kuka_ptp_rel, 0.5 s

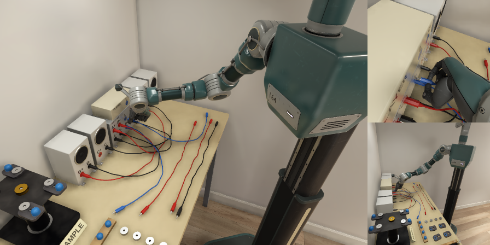R joints 4 39 -4 85 7 -90 137, 452 -502 74, 41 -7 -91, -59 -78 -20, 2, tips 17 34 106, 19 57 108, 7 45 63, -10 43 56, -22 42 51. Torso joints 876. Base. Camera 475 440 776, -22 -77 -60, -97 25 4

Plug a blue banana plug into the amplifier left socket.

PTP_REL {A1 0.46, A2 0.00, A3 -0.05, A4 -0.60, A5 0.00, A6 0.20, A7 -0.28}
GRIP(0.0)
